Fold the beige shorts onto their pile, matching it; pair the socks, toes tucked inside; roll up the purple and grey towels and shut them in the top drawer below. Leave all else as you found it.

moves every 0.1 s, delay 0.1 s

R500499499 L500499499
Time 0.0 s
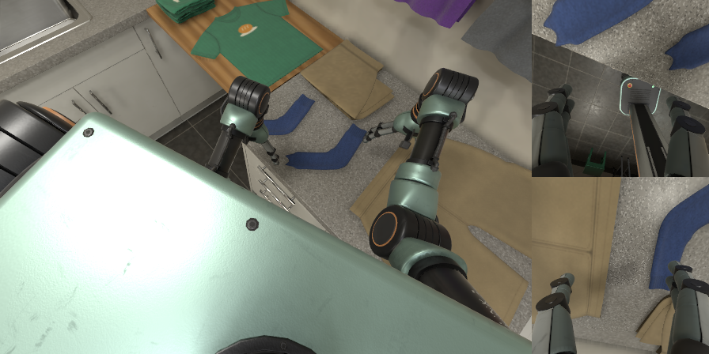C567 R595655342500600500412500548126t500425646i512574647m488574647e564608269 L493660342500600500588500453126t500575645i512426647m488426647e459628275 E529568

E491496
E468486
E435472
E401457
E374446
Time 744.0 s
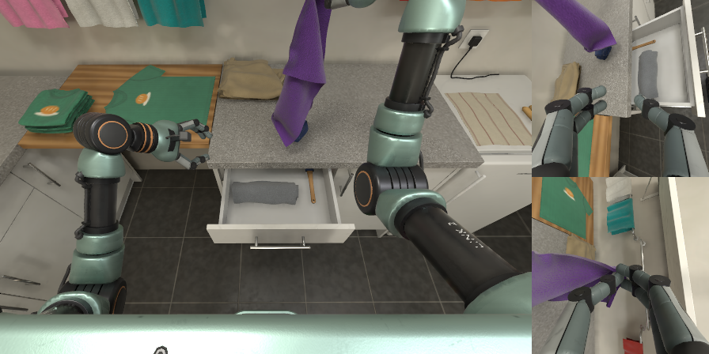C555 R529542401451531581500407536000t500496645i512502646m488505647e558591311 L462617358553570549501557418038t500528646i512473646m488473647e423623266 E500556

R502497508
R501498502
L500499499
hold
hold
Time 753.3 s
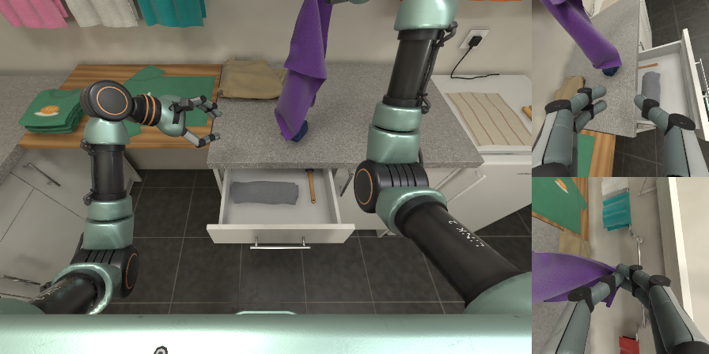C555 R529542404452530583500406534000t500496645i512502646m488505647e557590311 L471604370569561539508547412038t500528646i512473646m488473647e428617282 E500556

L515480515496502491500
L515480515496502491500
L514481516496501490500
L514481516496501489500
L514481515496500489500
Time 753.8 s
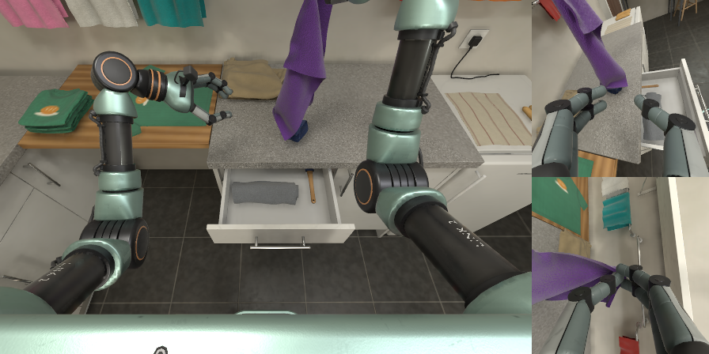C555 R529542404452530583500406534000t500496645i512502646m488505647e557591311 L478596377579552533512539409038t500528646i512473646m488473647e432610292 E500556

L514480516496500489500
L514481516496500490500
L515481515496501490500
L515481514496501489500
L515482513496500489500
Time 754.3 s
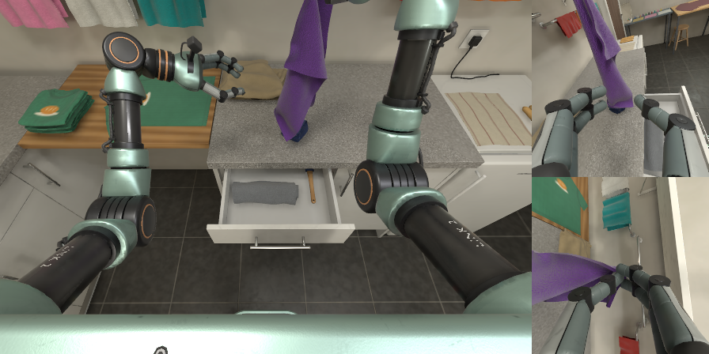C555 R529542403452530583500406534000t500496645i512502646m488505647e557591311 L486586386588538528518529406038t500528646i512473646m488473647e436603301 E500556

L514485511496500489500
L514486509496500489500
L517487508497500491500
L521487508498500492500
L524487507498499492500
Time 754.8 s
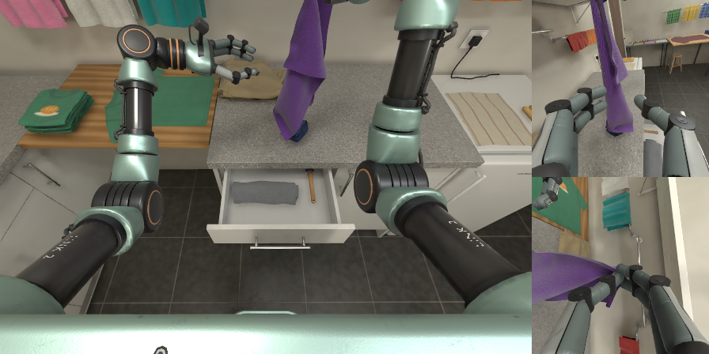C555 R529541403452530583500406534000t500496645i512502646m488505647e558591311 L495578392594523526521519404038t500528646i512473646m488473647e441599305 E500556

L524488506498499492500
L521491504498499493500
L514495501498499495500
L507498499
L502499498
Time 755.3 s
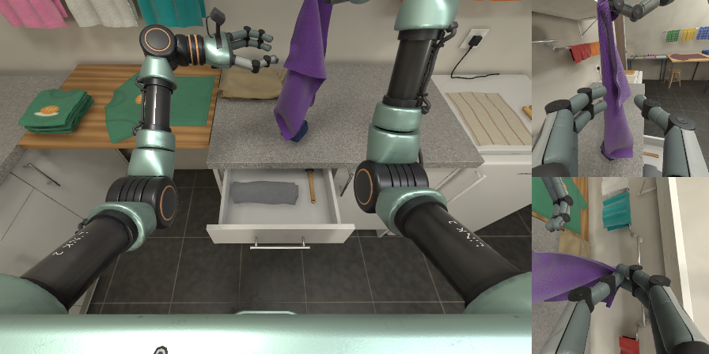C555 R529542403452530583500406534000t500496645i512502646m488505647e557591311 L503575395595514526524514404038t500528646i512473646m488473647e447598305 E500556

hold
hold
L503500500500501500500
L507500501499502499500
L510500501498502499500
L513501501497503499500
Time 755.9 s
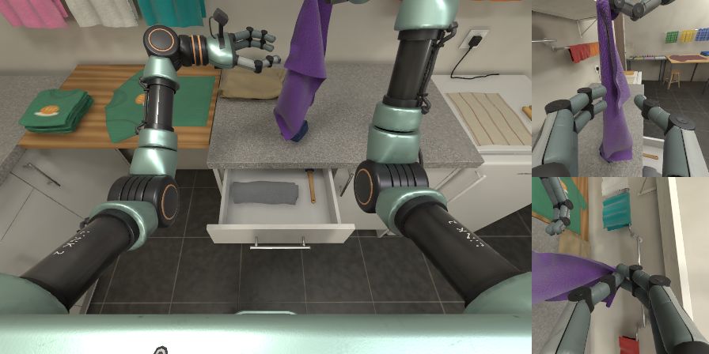C555 R529542403452530583500406534000t500496645i512502646m488505647e557591311 L505575395596514525523512403038t500528646i512473646m488473647e448596307 E500556

L514501501497504500500
L514501501497504500500
L514501500497502500500
L514501498
L514500497
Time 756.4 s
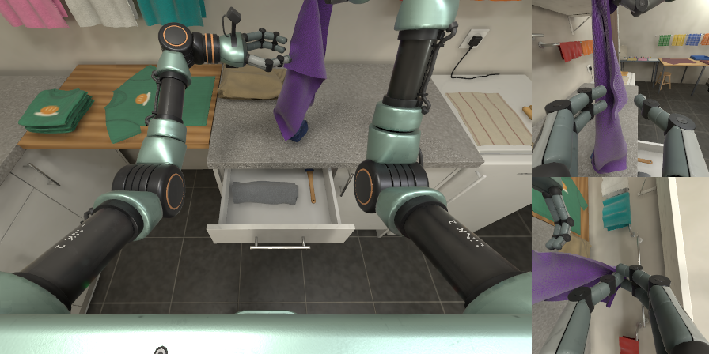C555 R529542403452530583500406534000t500496645i512502646m488506647e557591311 L514576396597514519518507402038t500528646i512473646m488473647e452592309 E500556

L514501497
L514500496
L514501496
L511500496
L508499497
